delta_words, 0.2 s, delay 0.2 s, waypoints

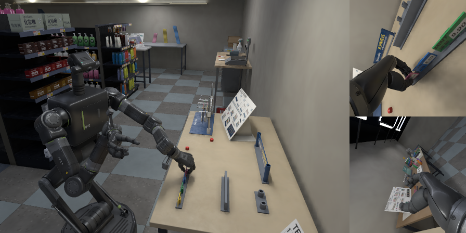R -165 478 799, 88 -5 -47, -47 3 -88, 54, tips 15 12 124, 24 81 125, 7 81 125, -10 40 66, -21 40 60. L 74 793 1079, 8 91 41, -98 0 20, 6, tips 16 -35 124, 24 -57 125, 7 -57 125, -10 -42 57, -22 -41 52. Base. Camera 827, 0 40 92, 100 -1 0

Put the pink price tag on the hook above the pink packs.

R right 1 tipaway 0 open 1t499500500i500500500m500500500l500500500 L right 0 tipaway 1 close 6t500490497i499505498m500505498r499499499l500500500 B500500500
